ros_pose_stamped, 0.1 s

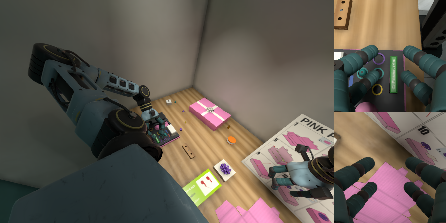R 478 -55 117, 0 0 -100, 65 -76 0, 36, tips 19 -26 131, 19 26 131, -19 26 131, -19 -26 131. L 207 370 70, 0 -70 -71, -100 0 0, 29, tips 19 23 131, 19 -22 132, -19 -22 131, -19 22 131. Base. Head 60 46. Camera 93 71 564, 35 60 -72, 86 -51 0
right_pose: {position: {x: 0.4777, y: -0.0554, z: 0.1165}, orientation: {x: 0.939, y: 0.343, z: 0.001, w: 0.001}}
right_gripper: {position: 0.0363}
right_thumb: {thumb_x: 0.0185, thumb_y: -0.0264, thumb_z: 0.1312}
right_index: {index_x: 0.0186, index_y: 0.0262, index_z: 0.1311}
right_middle: {middle_x: -0.0186, middle_y: 0.0261, middle_z: 0.1309}
right_ring: {ring_x: -0.0186, ring_y: -0.0259, ring_z: 0.1310}
left_pose: {position: {x: 0.2070, y: 0.3703, z: 0.0697}, orientation: {x: 0.654, y: -0.654, z: 0.269, w: 0.269}}
left_gripper: {position: 0.0293}
left_thumb: {thumb_x: 0.0186, thumb_y: 0.0233, thumb_z: 0.1313}
left_index: {index_x: 0.0186, index_y: -0.0222, index_z: 0.1315}
left_middle: {middle_x: -0.0186, middle_y: -0.0223, middle_z: 0.1314}
left_ring: {ring_x: -0.0186, ring_y: 0.0222, ring_z: 0.1310}
base: {forward: 0.0000, left: 0.0000, turn_left: 0.000}
head: {pan: 1.041, tilt: 0.804}

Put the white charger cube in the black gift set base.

right_pose: {position: {x: 0.4780, y: -0.0554, z: 0.1164}, orientation: {x: 0.939, y: 0.343, z: 0.001, w: 0.001}}
right_gripper: {position: 0.0360}
right_thumb: {thumb_x: 0.0185, thumb_y: -0.0257, thumb_z: 0.1308}
right_index: {index_x: 0.0186, index_y: 0.0264, index_z: 0.1311}
right_middle: {middle_x: -0.0186, middle_y: 0.0264, middle_z: 0.1308}
right_ring: {ring_x: -0.0186, ring_y: -0.0258, ring_z: 0.1309}
left_pose: {position: {x: 0.2412, y: 0.4115, z: 0.0752}, orientation: {x: 0.658, y: -0.681, z: 0.223, w: 0.231}}
left_gripper: {position: 0.0466}
left_thumb: {thumb_x: 0.0186, thumb_y: 0.0312, thumb_z: 0.1311}
left_index: {index_x: 0.0186, index_y: -0.0320, index_z: 0.1313}
left_middle: {middle_x: -0.0186, middle_y: -0.0312, middle_z: 0.1312}
left_ring: {ring_x: -0.0186, ring_y: 0.0311, ring_z: 0.1308}
head: {pan: 1.038, tilt: 0.804}
